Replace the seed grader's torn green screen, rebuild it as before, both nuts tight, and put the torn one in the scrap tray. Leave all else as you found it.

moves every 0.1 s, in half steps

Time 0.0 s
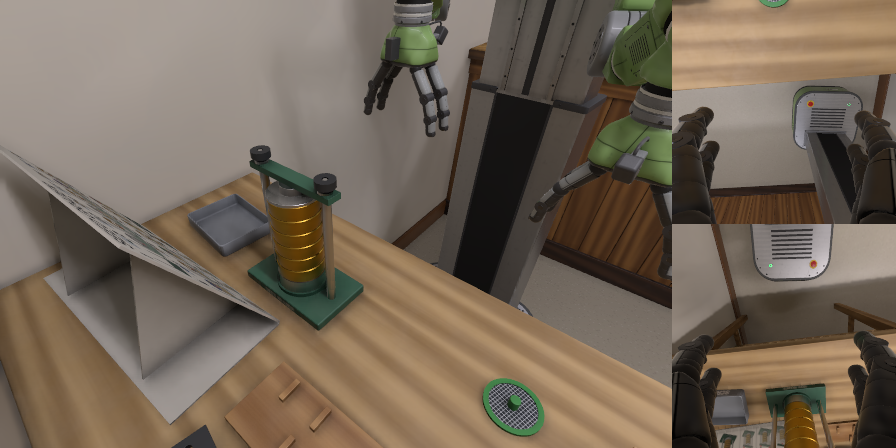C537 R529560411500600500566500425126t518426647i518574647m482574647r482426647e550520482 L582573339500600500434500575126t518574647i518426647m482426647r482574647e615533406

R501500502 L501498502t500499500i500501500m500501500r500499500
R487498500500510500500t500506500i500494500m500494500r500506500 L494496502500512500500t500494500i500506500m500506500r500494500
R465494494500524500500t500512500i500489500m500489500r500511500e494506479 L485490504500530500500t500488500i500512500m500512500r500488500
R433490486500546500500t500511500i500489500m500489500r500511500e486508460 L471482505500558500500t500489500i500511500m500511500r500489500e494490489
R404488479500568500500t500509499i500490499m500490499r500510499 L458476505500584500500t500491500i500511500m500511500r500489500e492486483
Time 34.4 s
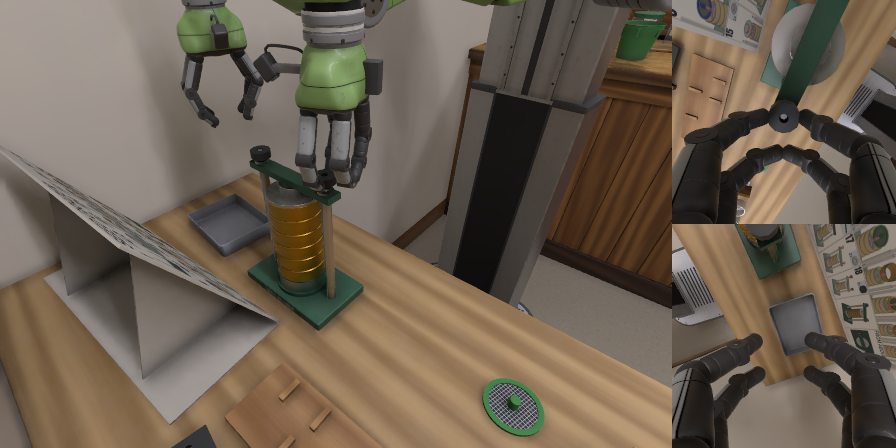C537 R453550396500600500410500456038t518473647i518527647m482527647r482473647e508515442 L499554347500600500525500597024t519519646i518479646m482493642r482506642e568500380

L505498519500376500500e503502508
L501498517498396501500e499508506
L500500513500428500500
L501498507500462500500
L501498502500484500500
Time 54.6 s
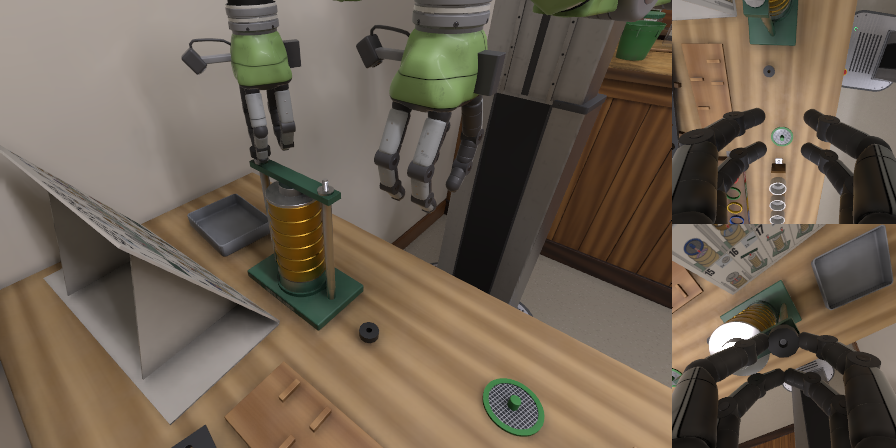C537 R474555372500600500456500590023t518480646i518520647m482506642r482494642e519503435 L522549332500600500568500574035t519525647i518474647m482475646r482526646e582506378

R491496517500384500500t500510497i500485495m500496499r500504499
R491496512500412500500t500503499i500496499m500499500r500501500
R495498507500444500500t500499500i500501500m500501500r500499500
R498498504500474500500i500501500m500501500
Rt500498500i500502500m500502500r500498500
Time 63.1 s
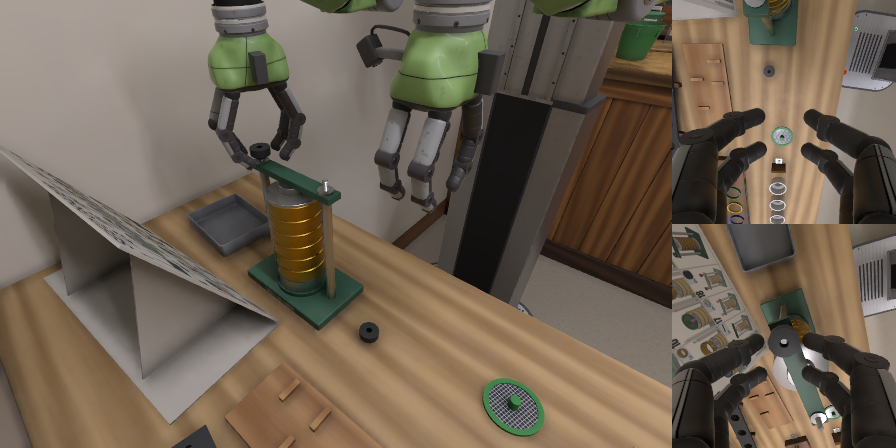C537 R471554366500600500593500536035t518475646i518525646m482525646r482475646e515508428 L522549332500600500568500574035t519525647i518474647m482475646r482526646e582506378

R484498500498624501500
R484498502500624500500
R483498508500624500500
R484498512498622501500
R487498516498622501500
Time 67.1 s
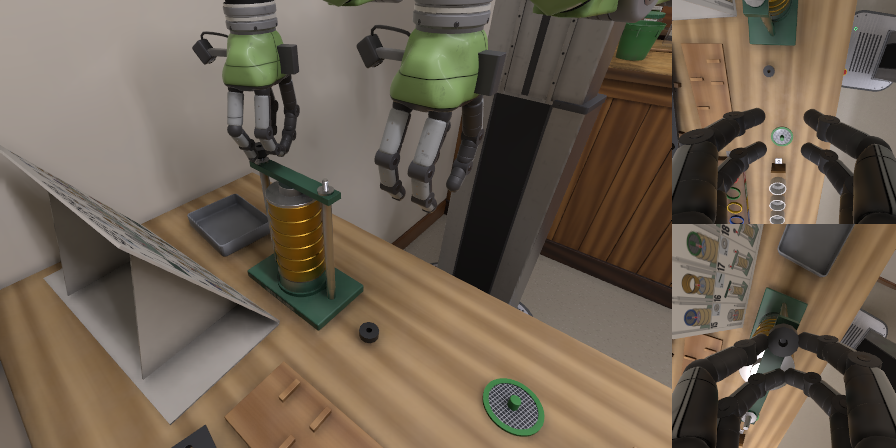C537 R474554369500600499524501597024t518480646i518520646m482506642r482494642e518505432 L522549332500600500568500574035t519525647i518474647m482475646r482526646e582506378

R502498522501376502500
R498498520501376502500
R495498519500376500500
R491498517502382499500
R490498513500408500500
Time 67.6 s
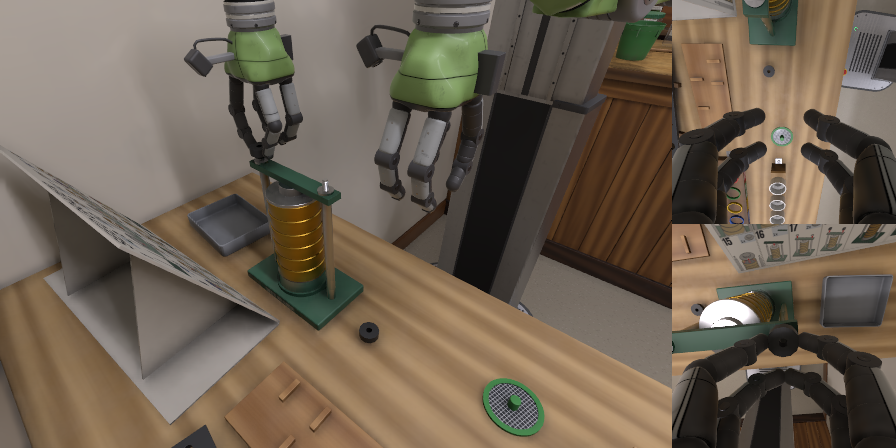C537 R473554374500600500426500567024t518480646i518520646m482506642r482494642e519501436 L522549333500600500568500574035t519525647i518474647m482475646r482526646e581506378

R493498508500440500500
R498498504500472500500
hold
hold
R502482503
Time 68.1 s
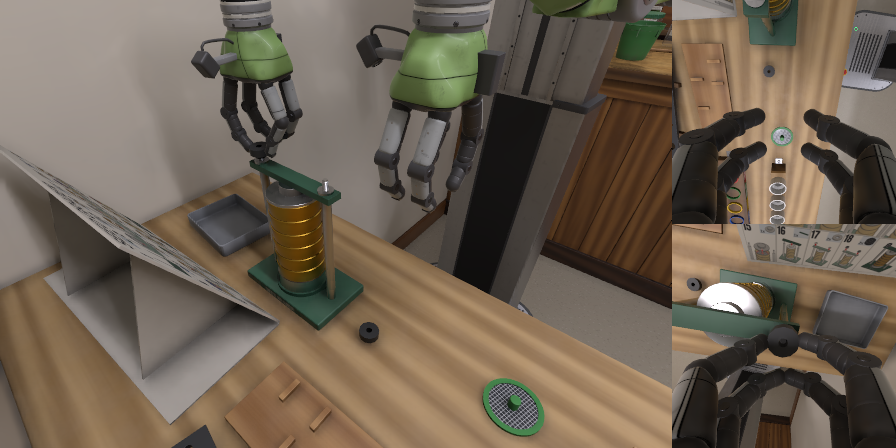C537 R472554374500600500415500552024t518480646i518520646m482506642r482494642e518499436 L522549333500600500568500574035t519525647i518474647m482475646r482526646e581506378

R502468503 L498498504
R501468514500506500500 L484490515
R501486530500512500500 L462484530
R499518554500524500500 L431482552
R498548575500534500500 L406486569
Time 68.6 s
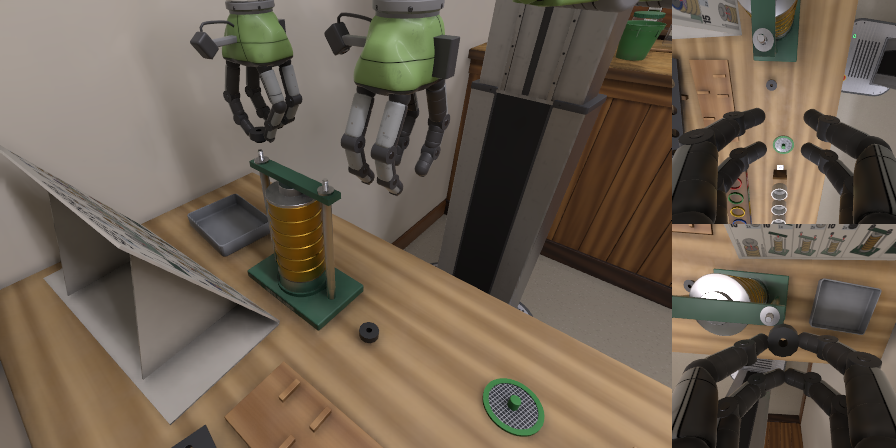C537 R472552382500600499422500562024t518480646i518520646m482506642r482494642e520499440 L512547340500600500568500574035t519525647i518474647m482475646r482526646e577504379

R497576589500542500500 L389496579
R496592592500546500500e513538536 L386508582e421486513
R499604590502548499500t500516494i499479492m500493497r500507497e511516530 L393524577e423496515
R500608584500548500500 L404534568
R503614579498550501500 L428534551
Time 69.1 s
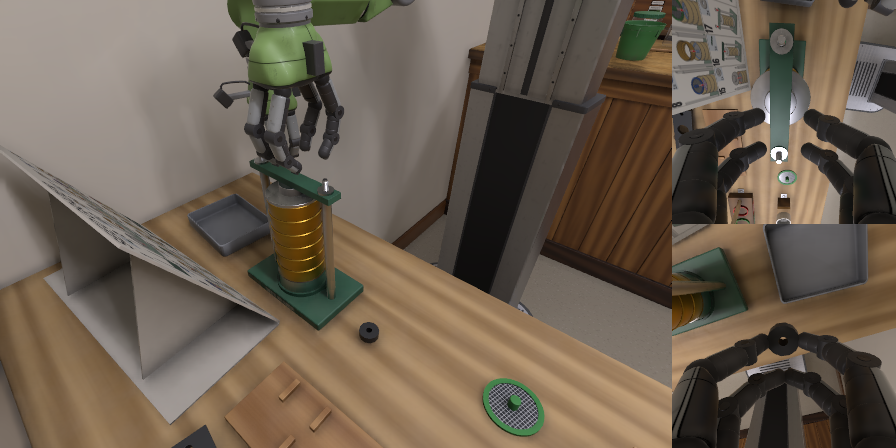C537 R471577404501600499454501589023t518480646i518520646m482506642r482494642e526509456 L484552358502600500568499574035t519525647i518474647m482475646r482526646e558499383

R504614573500550503500 L456524535
R504614566501548502500 L482512516
R502610557501546502500 L497506505
R501592540500536500500
R501570524498526501500
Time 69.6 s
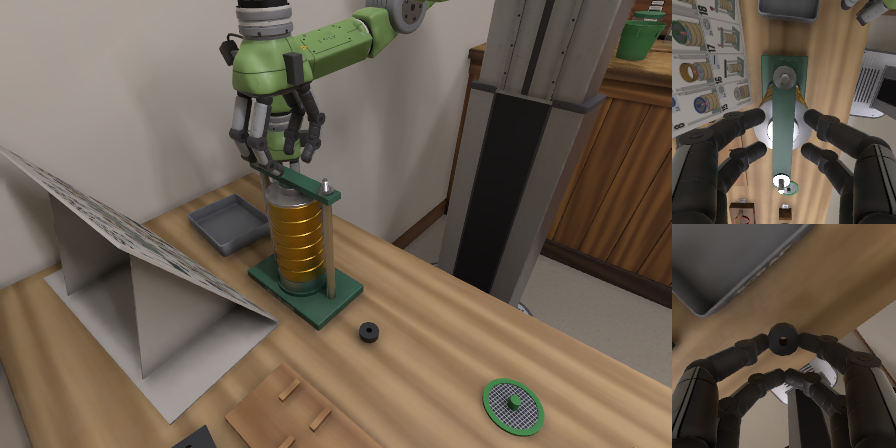C537 R470605418501600500491500600023t518480646i518520647m482506642r482494642e530522463 L480554362500600500568500574035t519525647i518474647m482475646r482526646e553499384

R500546510500514503500
R502530503t500512496i499483494m500495498r500505498 L504498499
R503514500t500504499i500494499m500498500r500502500
Rt500499500i500501500m500501500r500499500
R503500500t500499500i500501500m500501500r500499500
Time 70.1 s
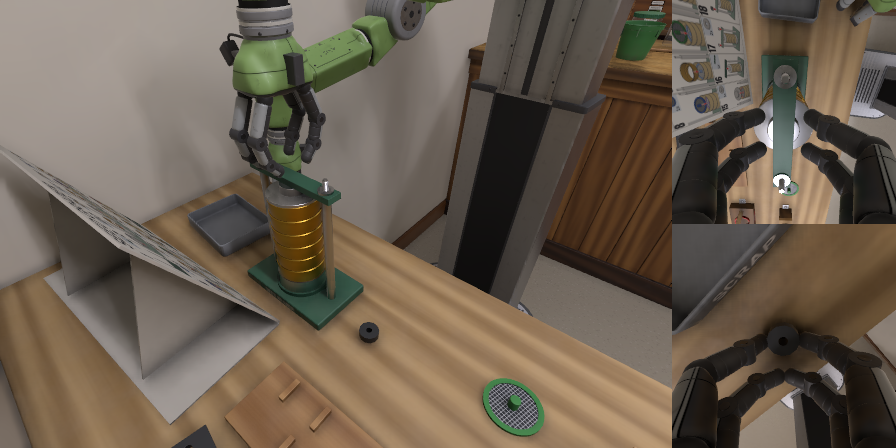C537 R470611419500600500495500600027t518479647i518521647m482507643r482493642e530525463 L480554361500600500568500574035t519525647i518474647m482475646r482526646e554499384

Rt500498500i500501500m500502500r500498500
Rt500498500i500502500m500502500r500498500
Rt500495500i500505500m500508501r500492501
Rt500495500i500506500m500514503r500486503
Rt500497500i500503500m500514503r500485503
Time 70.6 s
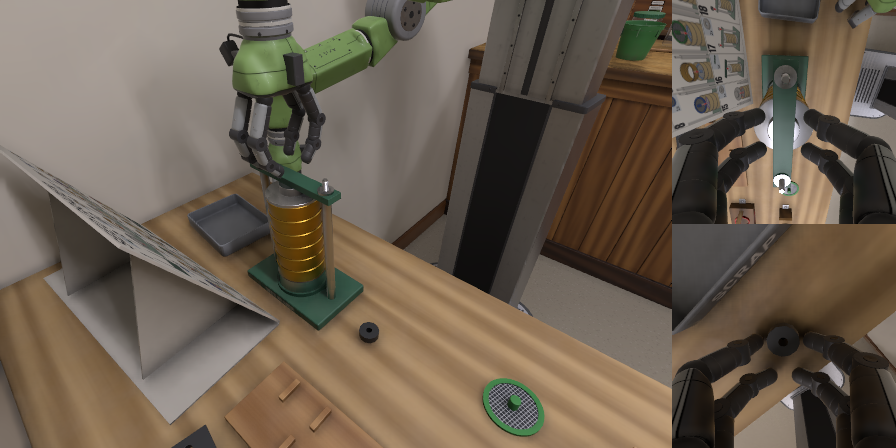C537 R470611419500600500495500600038t518473647i518527647m482518644r482483644e530525463 L480555361500600500568500574035t519525647i518474647m482475646r482526646e553499384

Rm500511503r500489503
R503498498r500493502 L504500499
hold
Rm500502500r500498500
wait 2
Re500512500 L509500495e500510497
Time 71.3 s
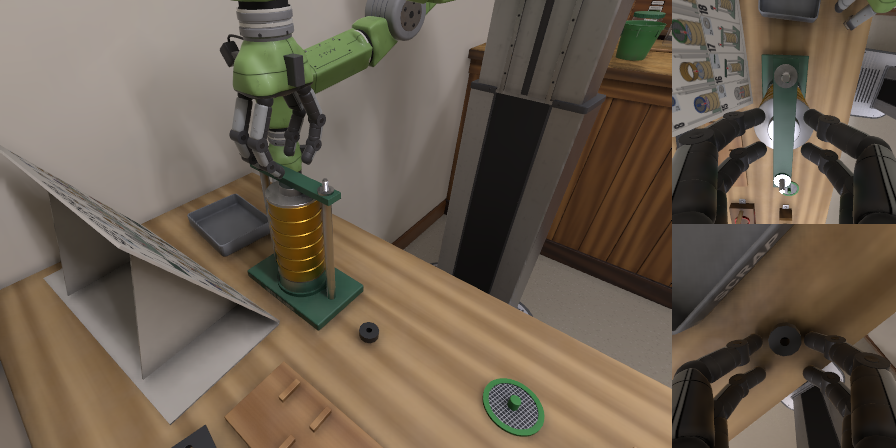C537 R470611419500600500495500600038t518473647i518527647m482527646r482473646e530525463 L480555361500600500568500574035t519525647i518474647m482475646r482526646e554499384

L515502490500502500500
L516506488
L511506491
L509518495
L504520499t500497500i500503500m500502500r500498500
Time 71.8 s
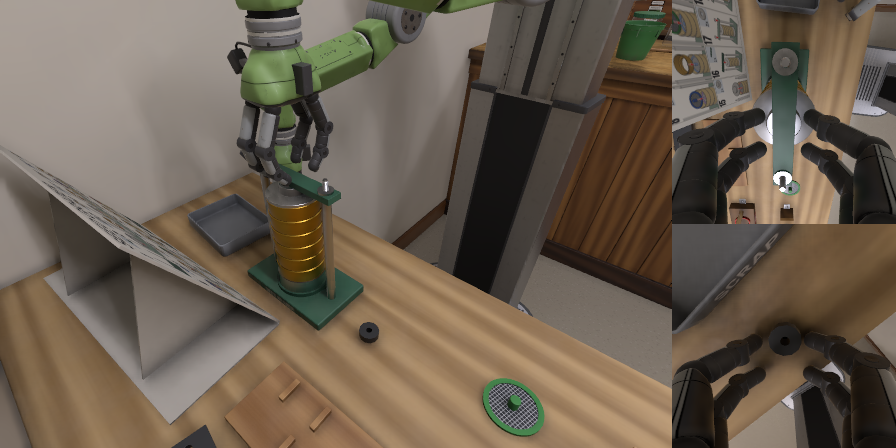C537 R470611419500600500495500600038t518473647i518527647m482527646r482473646e530526463 L482557359500600500568500573035t519525647i518474647m482475646r482526646e555502384

L503514500t500492500i500508500m500508500r500492500
L501506502t500489500i500511500m500511500r500489500
Lt500497499i500506499m500505499r500495499
Lt500495498i500509497m500509497r500492497
Lt500492496i500513495m500512495r500488495
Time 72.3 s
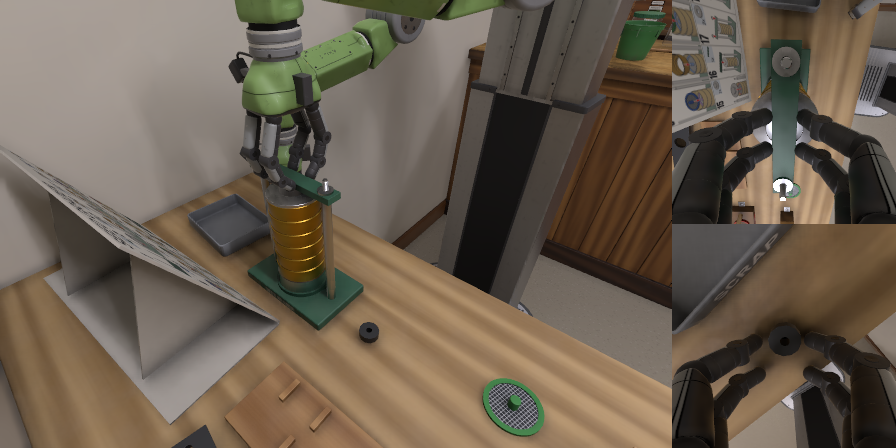C537 R470611419500600500495500600038t518473647i518527647m482527646r482473646e530526463 L482559359500600500568500573021t519519646i518482647m482482646r482519646e555503384

Li500511496r500489496
Re500512500 L503496500e496508498
L503486500e495502497
L503472500
L503462500
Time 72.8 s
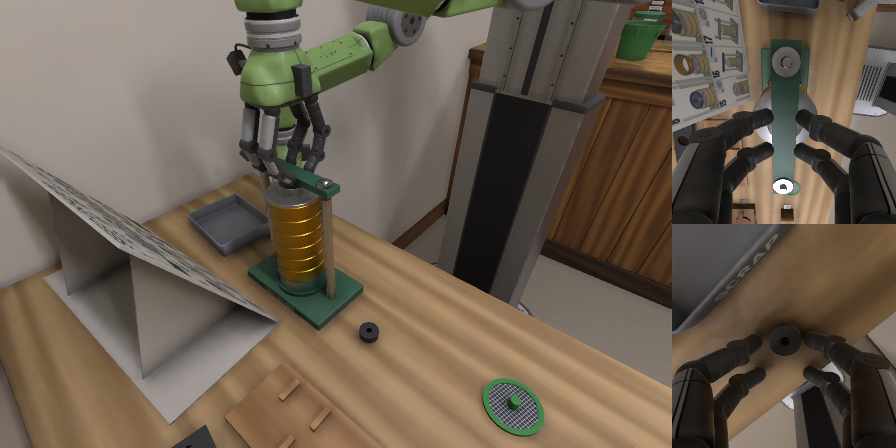C537 R470611419500600500495500600038t518473647i518527647m482527646r482473646e531528464 L482556359500600500568500573020t519518646i518482646m482483646r482518646e555503384

L504464502
L507468502
L510472503
L522484505
R503496500 L535494508
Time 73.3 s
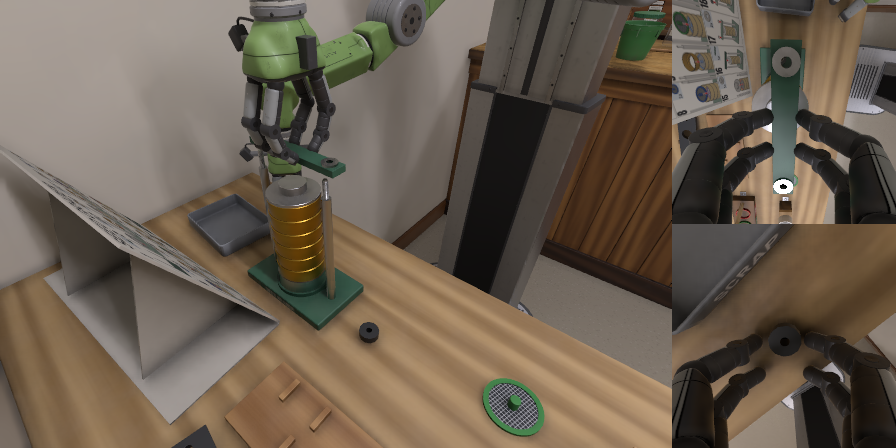C537 R470611419500600500495500600038t518473647i518527647m482527646r482473646e531528464 L485550360500600500568500573020t519518646i518482646m482483646r482518646e556500384

R503482500 L548510513
R503468500500502500500t500498500i500503500m500503500r500497500 L558522515
R499456493500508500500t500492500i500508500m500508500r500492500 L561532513
R498450481500514500500t500487500i500513500m500513500r500487500 L556536509
R492440461500524500500t500484500i500517500m500516500r500483500 L551538506
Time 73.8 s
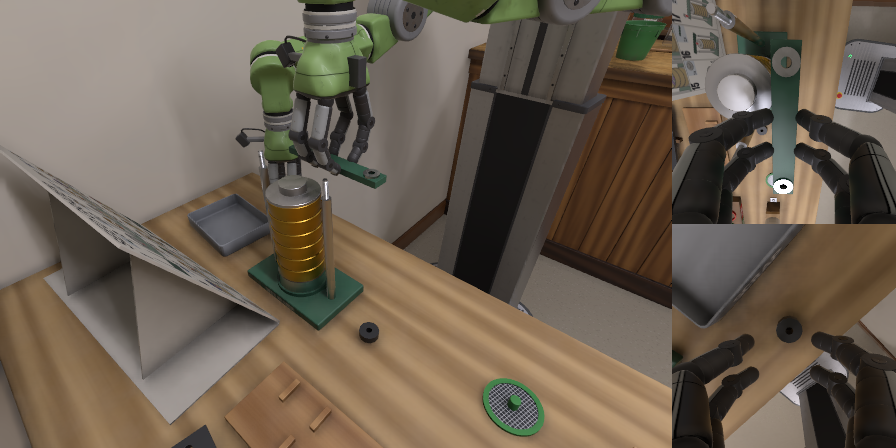C537 R470601416500600499502501600058t518462647i518536647m482536647r482464647e531525463 L498557363499600499568501573020t519518646i518482646m482483646r482518646e569508388

R487430444500534500500t500483500i500518500m500518500r500482500 L545538505
R484426434500538500500 L541538503
R488428430500538500500m500507500 L537538502
R491430428500538500500r500498500 L537538502
R494430428500538500500 L534536501
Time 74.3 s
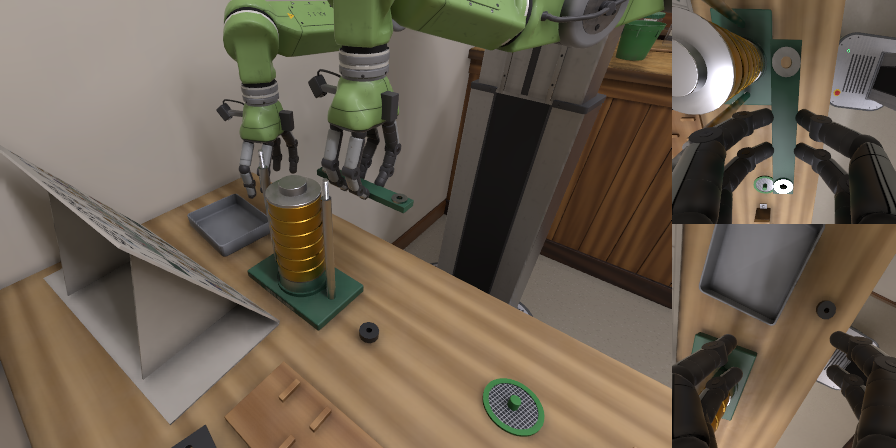C537 R466583399500600500535500594087t518448647i518551647m482551647r482449647e524519453 L508567364500600500568500573020t519518646i518482646m482483646r482518646e579515390

R496430427500538500500 L534536501
R500432426500538500500 L531536501
R503436423499538498500 L530538499
R509438421499536498500 L526538497e518526504
R518438417498528501500e484456441 L524538499e518526504
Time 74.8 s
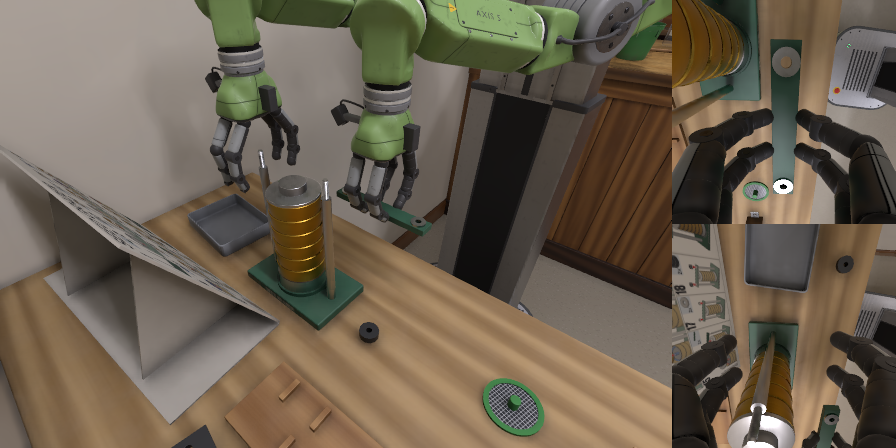C537 R467567378500600500564500577087t518448647i518551647m482551647r482449647e517510439 L515578363500600500568500573020t519518646i518482646m482483646r482518646e586522392

R532442414498518501500e493452439 L524536499e517522502
R547450414498508501500 L523534497
R563470425 L526538497
R562486446 L520536497
R552500472 L520538497
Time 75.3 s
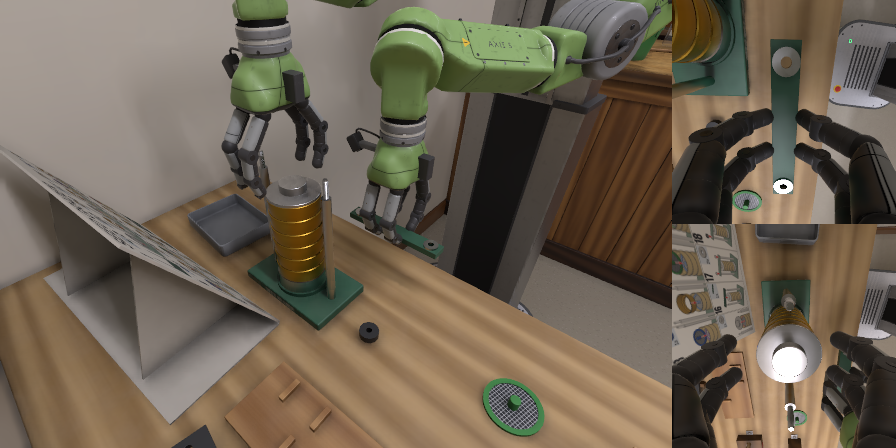C537 R480558360500600500568500573087t518448647i518551647m482551647r482449647e519502427 L520588362500600500568500573020t519518646i518482646m482483646r482518646e591527393

R531504491 L518538496
L516536498
L515536496
L515538496
L513536494
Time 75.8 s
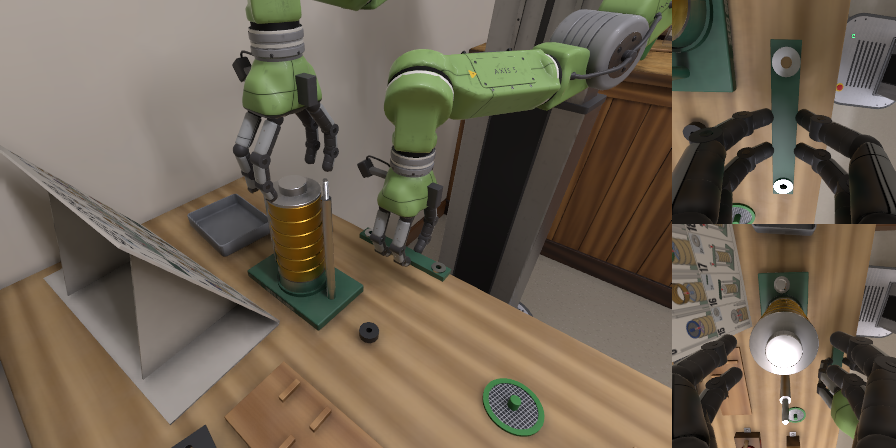C537 R482559359500600500568500573087t518448647i518551647m482551647r482449647e520503426 L524598361500600500568500573020t519518646i518482646m482483646r482518646e594531394

L513536494
L512536496
L509536495i500511495
L508534497
L508532497
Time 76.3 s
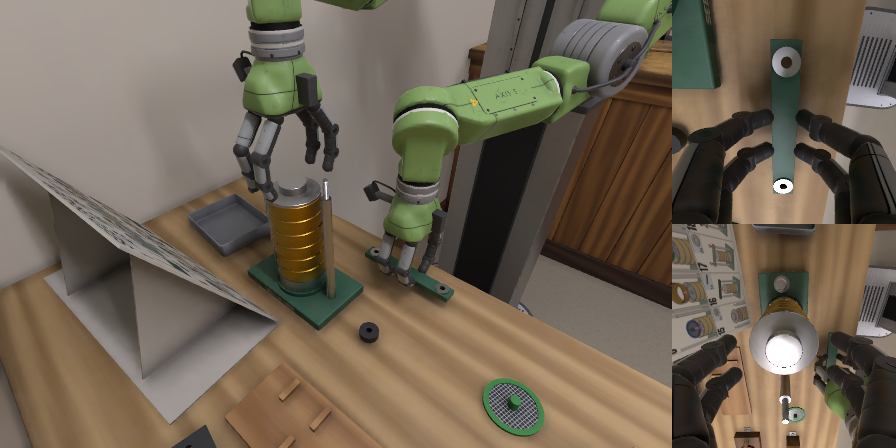C537 R482559359500600500568500573087t518448647i518551647m482551647r482449647e520503426 L526608359500600500568500573019t519518646i518483646m482483646r482518646e595534393

L504526499
L501518502t500495498i500508497m500508497r500492497
L501510502t500498499i500503499m500503499r500497499
Lt500501500i500499500m500499500r500501500
L501500502t500501500i500499500m500499500r500501500
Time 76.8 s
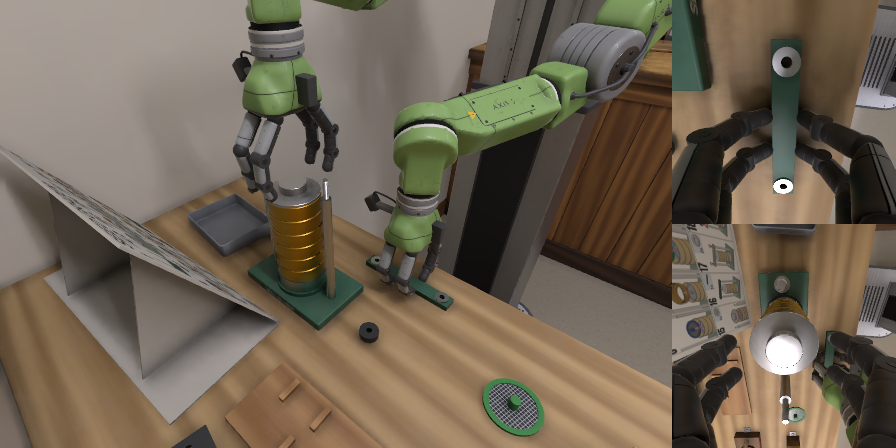C537 R482559359500600500568500573087t518448647i518551647m482551647r482449647e520503426 L527611359500600500568500573022t519519646i518481646m482481646r482520646e595535393

Lt500502500i500498500m500498500r500502500
Lt500502500i500498500m500498500r500502500
Lt500504500i500496500m500496500r500504500
Li500496500m500496500
Lt500503500m500496500
L500498503i500498501r500502501
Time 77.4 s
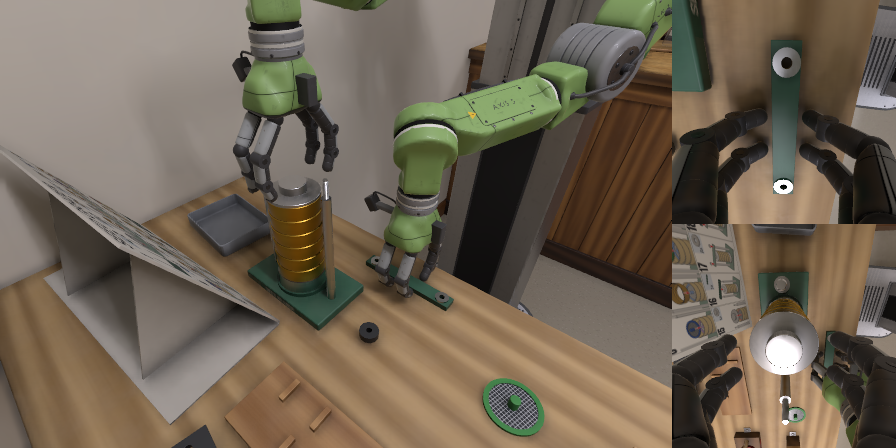C537 R482559359500600500568500573087t518448647i518551647m482551647r482449647e520503426 L527612359500600500568500573032t519524646i518476646m482476646r482524646e595535393

R501500504 Li500498501
hold
hold
hold
R501508502 Lr500501500
R500518503
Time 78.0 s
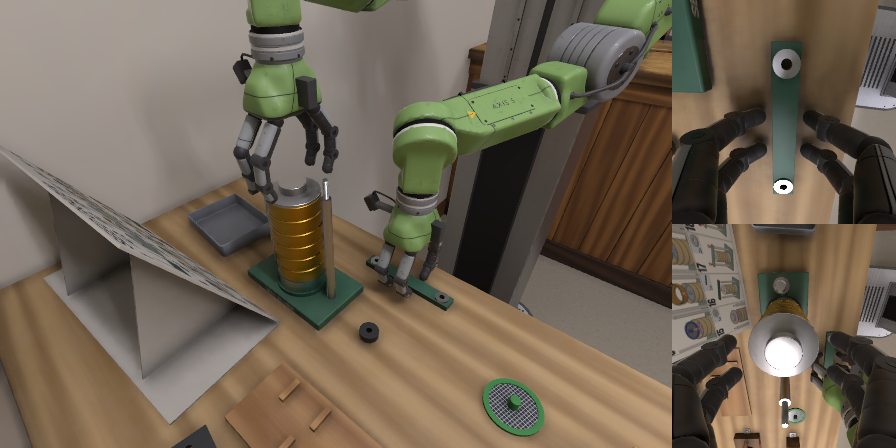C537 R482561359500600500568500573087t518448647i518551647m482551647r482449647e520504426 L526611359500600500568500573034t519525646i518475647m482475646r482525647e594535393

R500522503
R500520503
R501524502 Li500499500
R501530502
R501534502
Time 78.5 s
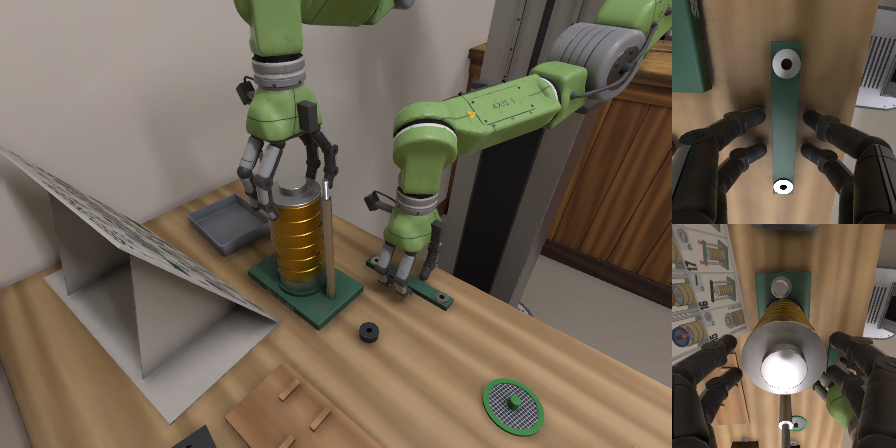C537 R482568359500600500568500573087t518448647i518551647m482551647r482449647e520507426 L526611359500600500568500573034t519525646i518475647m482475646r482525647e594535393

R501536502
R501534502
R502530503t500504500i500499500m500498500r500503500
R501518502t500510500i500493500m500492500r500508500
R502508503t500513500i500489500m500489500r500512500
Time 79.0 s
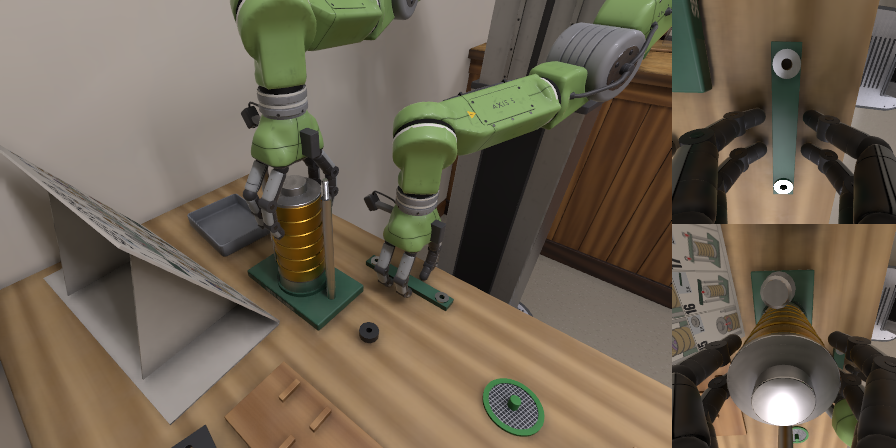C537 R482575359500600500568500573076t518455647i518548647m482547647r482454647e520511427 L526611359500600500568500573034t519525646i518475647m482475646r482525647e594535393

Rt500509500i500489500m500488500r500512500
Rt500493500i500489500m500488500r500511500
Rt500498499i500495499m500494499r500506499
Rt500509499i500484498m500484498r500518498
Rt500519498i500472494m500472494r500531494
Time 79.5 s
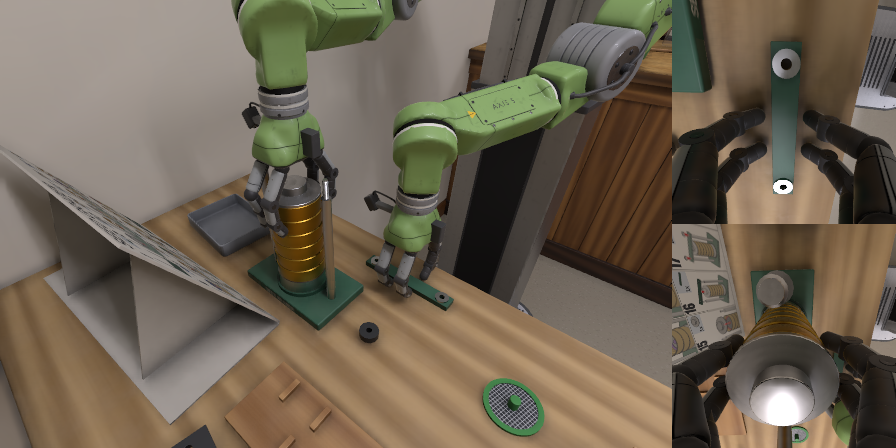C537 R482575359500600500568500573069t518457647i518541647m482541647r482458647e520511427 L527611359500600500568500573034t519525646i518474647m482475646r482526647e594535393

R498496501t500519497i500469493m500469493r500534492 L500498503
R498486501 L501486502
R501474504 L501472502500498500500t500499501i500503500m500502501r500497500
R507462512t500516498 L503466498501488502500t500496501i500505500m500504501r500495500
R514456527 L507466492504472505500i500505500m500504500r500495500
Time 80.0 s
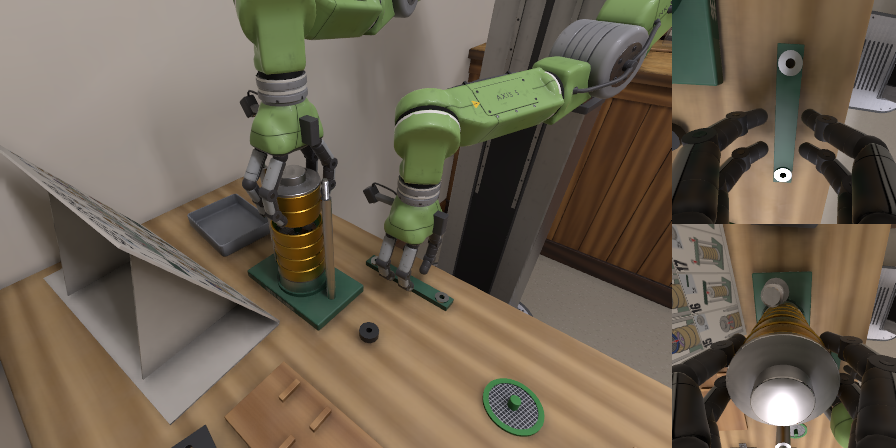C537 R482570360500600499568501573067t519458646i518541647m482540647r482459647e521510428 L527606358499600501564500577029t519522647i518478647m482478647r482522647e595534394

R525458554 L516472475507442512500t500495500i500505500m500506500r500495500
R534466582 L524476456509416518500t500495500i500505500m500506500r500495500
R536482601502500499500 L531482445507402522500t500496499i500504499m500505499r500496499e538504506
R532496605 L531486440503396526500t500493498i500510497m500509497r500490497e542510515
R520522604 L531492440497392525500t500498499i500502499m500502499r500498499
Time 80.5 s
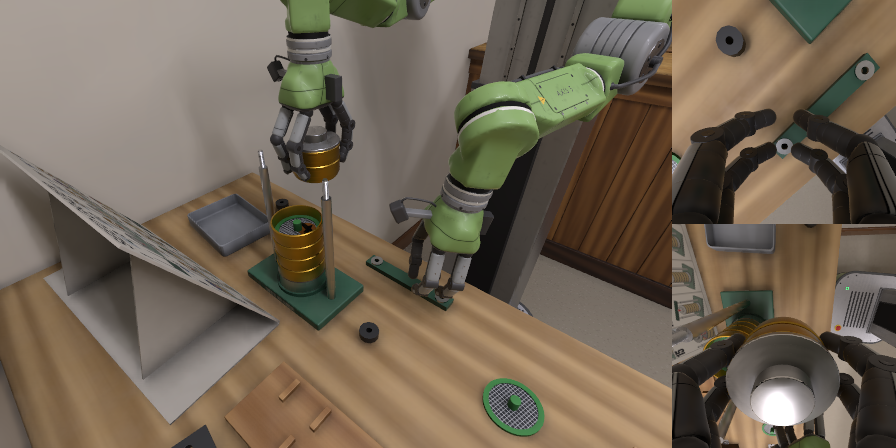C537 R490565382499600498568502573067t519458647i518541647m482540647r482459647e530514446 L532601345480598498490500599012t519514646i518487645m482487645r482513645e603533395

R511544598 L530494438491390525500t500497499i500504499m500505499r500495499
R497568584 L529494439487392523500t500502501i500497502m500496502r500503502
R486582567 L529496439483392521500
R477594549 L527498441478392517500m500496501
R473594534 L524498443474396513500
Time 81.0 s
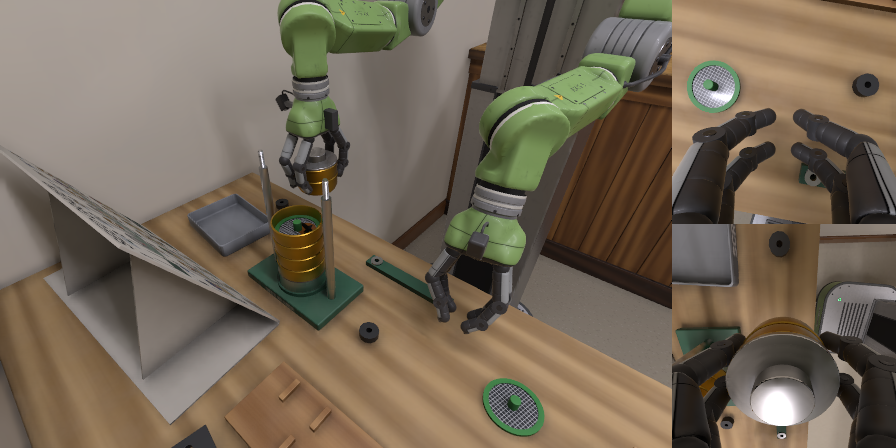C537 R487586400501600500568500573067t519458647i518541647m482540647r482459647e535523460 L540600328481591464412500547015t519516646i518485647m482484647r482515647e611534400

R476570519 L518498455479422509500i500499500r500501500
R485546510 L512496467485452504500
R490530503 L511498476490466500500
R492528503 L512498480492470499500
R491528502 L510498480492472499500
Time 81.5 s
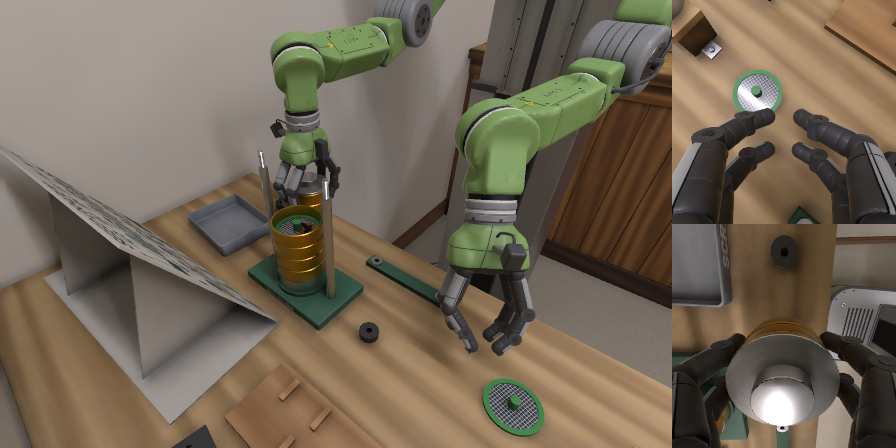C537 R483598401500600500568500573067t519458647i518541647m482540647r482459647e534528460 L544600320497586450400500507016t519516646i518484647m482484647r482516647e607535398

R491530505 L511498476493478501500
R490536503 L522498447
R490540500 L534498417
R496534498 L534498420500500500500
R500524500t499512499i501477496m501477496r501525496 L525498445
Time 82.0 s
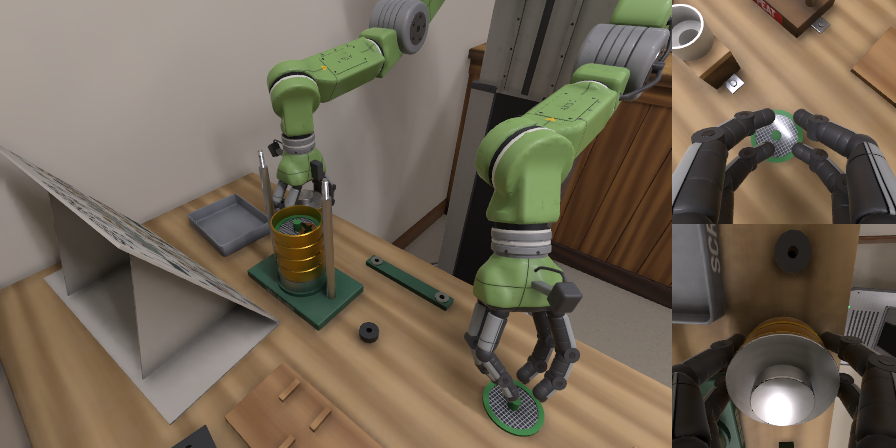C537 R480608401500600500568500573067t519458647i518541647m482540647r482458647e531531458 L550600304500585448400500499016t519516646i518484647m482484647r482516647e603535392

R501512502t500504499i500492499m500492499r500509499 L513498474
Rt500499500i500501500m500501500r500499500
Rt500499500i500501500m500501500r500499500 L502496503
R502498503t500499500i500502500m500502500r500499500
Rt500498500i500502500m500502500r500499500
Rt500495500i500506500m500507500r500495500
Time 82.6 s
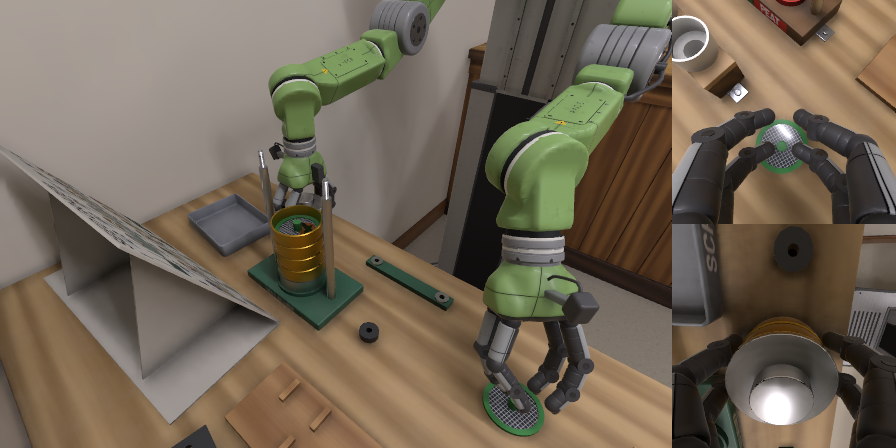C537 R481609402500600500568500573073t519454646i518543647m482543647r482455647e531531458 L551600302500585448400500500016t519516646i518484647m482484647r482516647e603535391

Rt500492500i500508500m500509500r500492500
Rt500495500m500507500
Rr500497500
R501492502
R501472502
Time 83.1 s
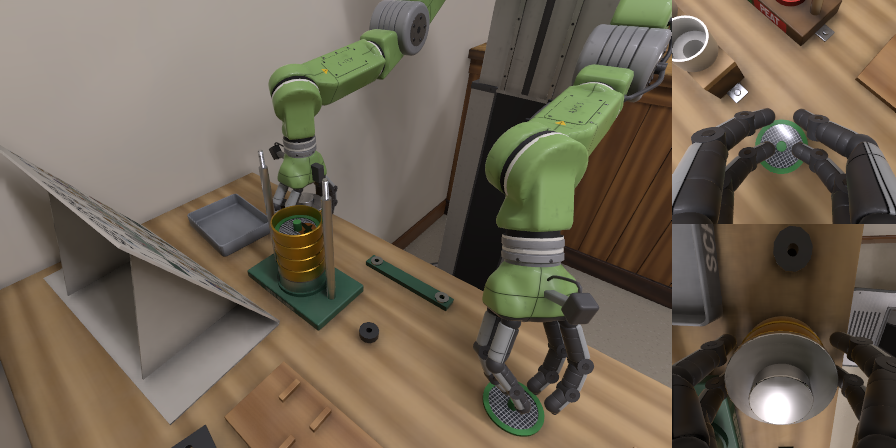C537 R481609402500600500568500573087t519448647i518551647m482551647r482448647e532531458 L551600302500585448400500500016t519516646i518484647m482484647r482516647e603535391

R501450502t500507500i500496500m500496500r500504500
R501434502500498500500t500513500i500490500m500490500r500510500
R506422501504486505500t500512500i500488500m500488500r500512500
R516402500510458513500t500497500i500488500m500488500r500512500
R529386495515434519500t500491500i500488500m500488500r500512500
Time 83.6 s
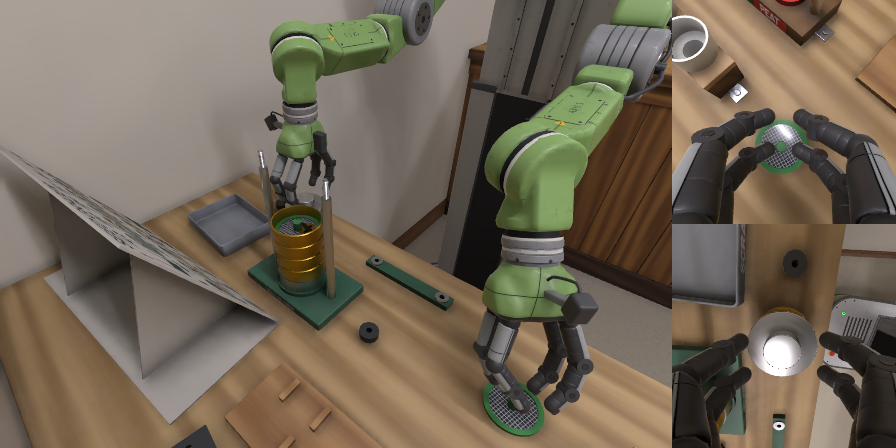C537 R482591402495600502558501581065t519459647i518539647m482540647r482460647e534526460 L551600302500585448400500500016t519516646i518484647m482484647r482516647e603535391

R542378479514422524500i500488500m500488500r500512500
R545386457511418527500i500488500m500488500r500512500e527470499
R533404426507418528500i500488500m500488500r500512500e513488477 Le499500498
R514428398502418529500i500488500m500488500r500513500
R490450378498416530500t500507500i500495499m500495499r500505499
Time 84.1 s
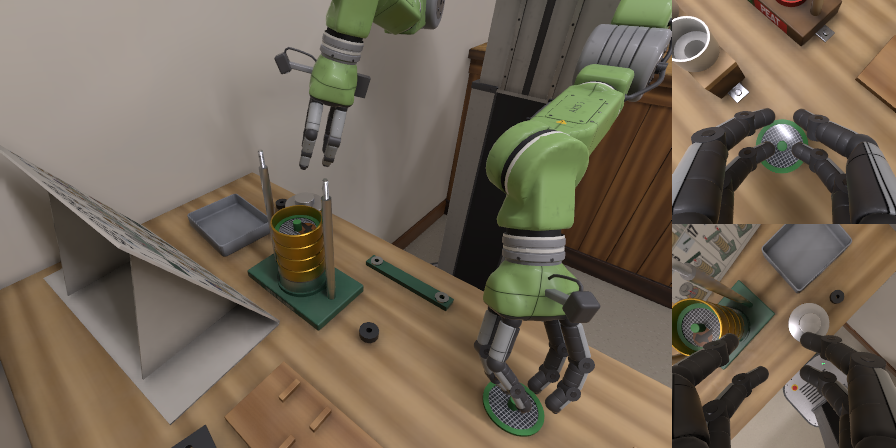C537 R489564387470595496490501600055t519450647i518522647m482522647r482478647e540520457 L551600302500585447400500500016t519516646i518484647m482484647r482516647e602535391

R472474374492416529500t500503500i500498500m500499500r500502500
R462494380487418526500t500507500i500497500m500497500r500503500
R460512401485428522500t500510500
R470526437485446517500t500512500
R485528471487466510500t500512500
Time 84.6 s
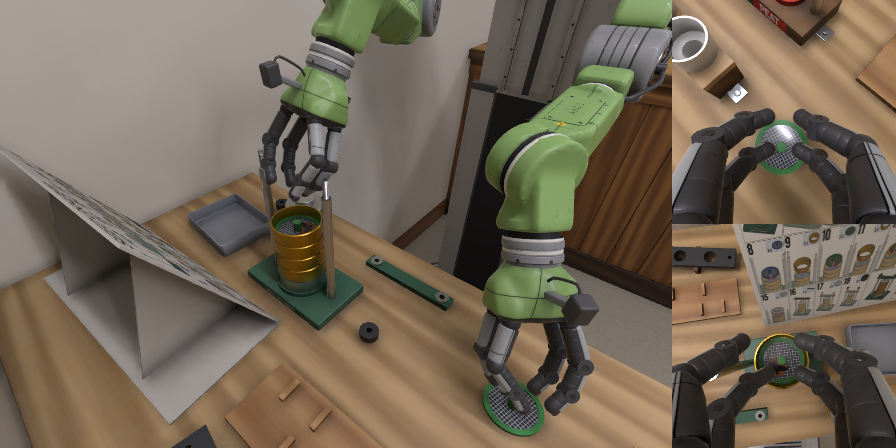C537 R480564358463587467432499573037t519463647i518517647m482517647r482483647e536522449 L551600302500585448400500500016t519516646i518484647m482484647r482516647e603535391

R495518491491484505500t500512500
R498508501496494501500t500512500
Rt500512500
Rt500505498i500491497m500491497r500509497
Rt500502500i500499500m500499500r500501500
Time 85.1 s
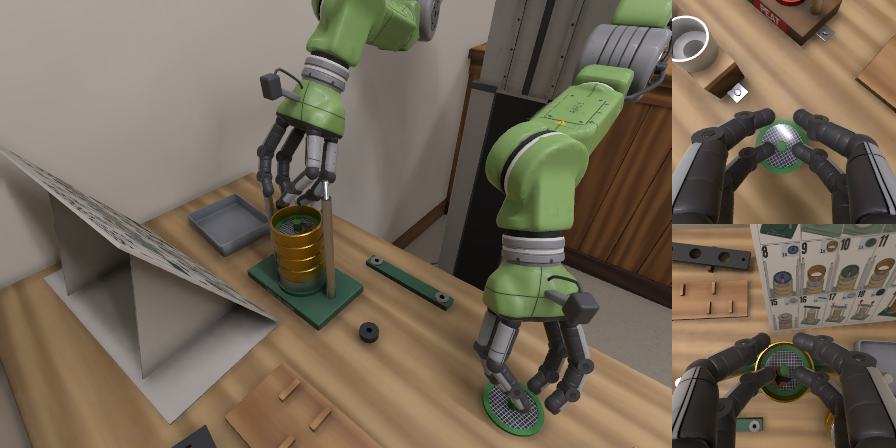C537 R480566357464585461427500568018t519481646i518515646m482515646r482485646e536524450 L551600302500585448400500500016t519516646i518484647m482484647r482516647e603535391

R501502502t500502499i500498499m500498499r500502499 L501502502
R501510502t500510497i500490496m500490496r500510496 L503508500500498500500
R501520502t500502501i500503501m500503501r500497501 L503514500499496498500
R501526502t500502500i500497499m500497499r500503499 L504516502
R500526500t500497502i500508503m500508503r500492503 L501516502
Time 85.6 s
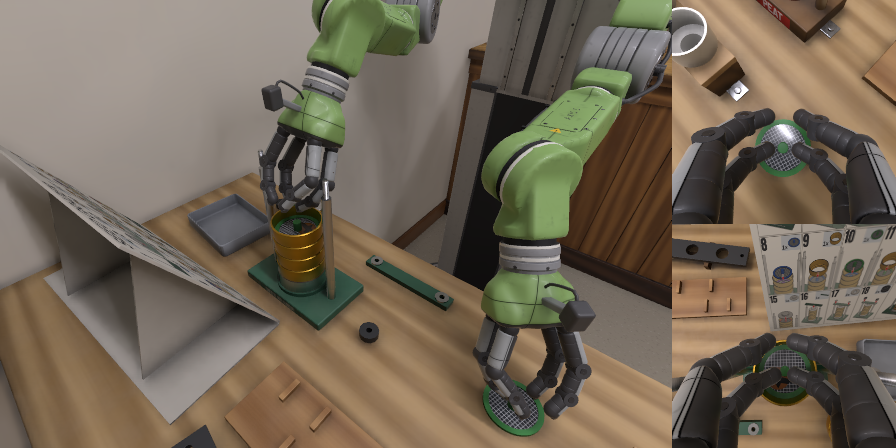C537 R480570357464585461427500568010t519485646i518511645m482511645r482489645e536525450 L551603302502585447400501498016t519516646i518484647m482484647r482516647e602536390

R501526502 L503514500
R500528503 L501516502
R501526504 L502516503
R502522503t500504500i500495500m500495500r500505500 L500514503t500496500i500505500m500504500r500495500
R501512502t500505500 Lm500505500
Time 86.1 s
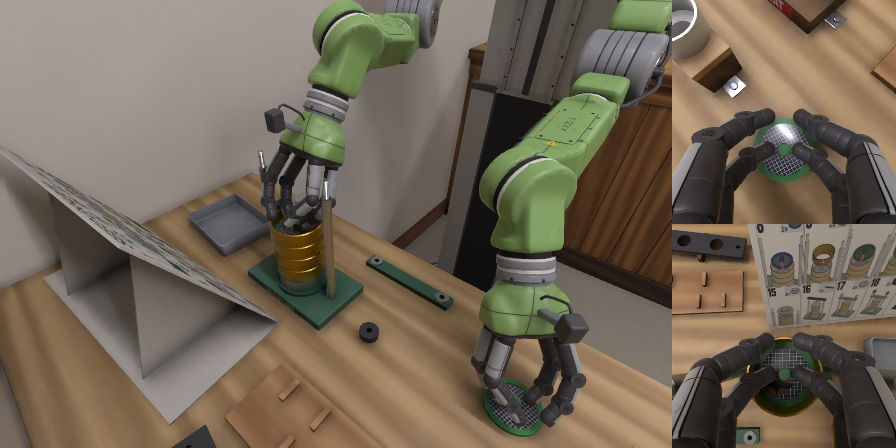C537 R480577357464585461427500568014t519485647i518515647m482515647r482485647e536527451 L551607302502585447400501498014t519515646i518485647m482484647r482515647e602536390

Rt500505500i500494500m500494500r500506500 L501502502t500495500i500505500m500505500r500495500
R500500503t500505500i500494500m500499500r500501500 Lt500495500i500505500m500501500r500499500
Rt500505500i500494500 Lt500495500i500505500
Rt500505500i500495500 Lt500495500i500505500
Rt500501499i500497498m500495498r500506498 Lt500499500i500501499m500502499r500497499
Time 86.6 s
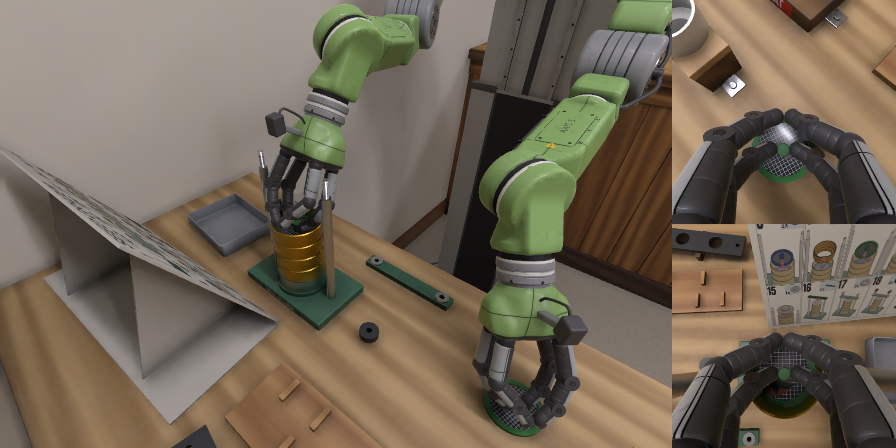C537 R480577357464585461427500568000t519493647i518507647m482513647r482486648e536527451 L551607302502585447400501498000t519507647i518492647m482486647r482513647e602537390

Rt500506496i500489494m500486494r500515494 Lt500498498i500505497m500507497r500492497
R501492502t500503497i500493496m500490496r500510496 Lt500495497i500510495m500512496r500487495
R501478502t500502499i500497498m500493497r500507497 Lt500493496i500512494m500515494r500485493
R502462503i500497499m500493498 L500492503t500498499i500504498m500507498r500493497
R505456506 L500480503498498501500t500499500i500502499m500505498r500494498
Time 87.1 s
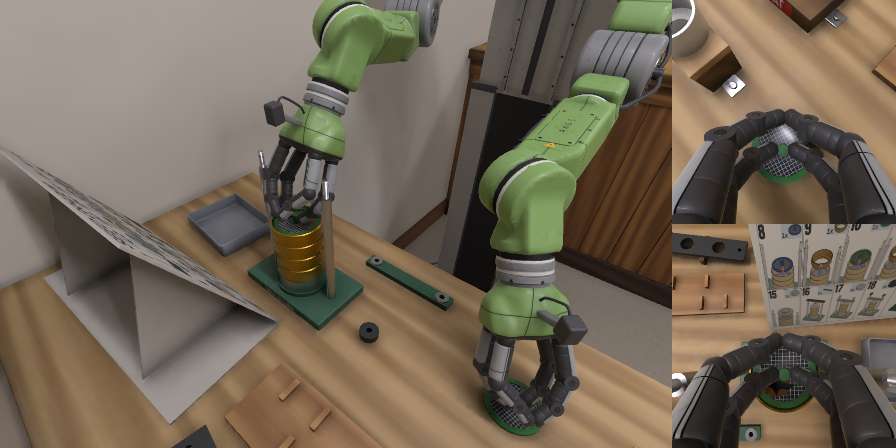C537 R480573357464585461427500568000t519493646i518506646m482513647r482488647e536527451 L551607302502585447400501498000t519507646i518494645m482487647r482512647e602537390

R509456511 L499468508498500501500
R519468521 L497460522500506500500t500499499r500494498
R526480530 L490454546500514500500t500498499
R528488536 L481446576500520500500
R520494548500504500500 L468440599500524500500
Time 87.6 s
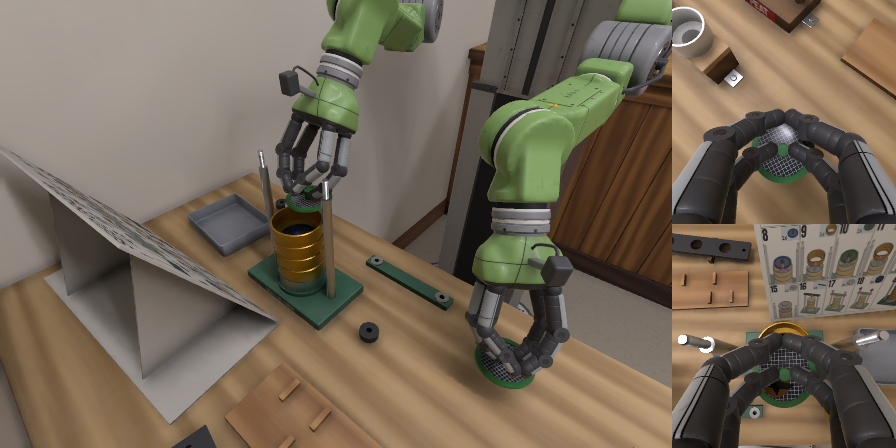C537 R485567363464585461427500568000t519493646i518506646m482513647r482488647e539526456 L548595313496585447400500508000t519507646i518494645m482487647r482512647e607535397

R499504567500510500500 L455438607500528500500
R470514582500516500500 L443440609502530499500
R441530593500520500500 L435440605502530499500
R418542593502522499500 L424442598503530500500
R406554584502522499500 L415444592503530500500
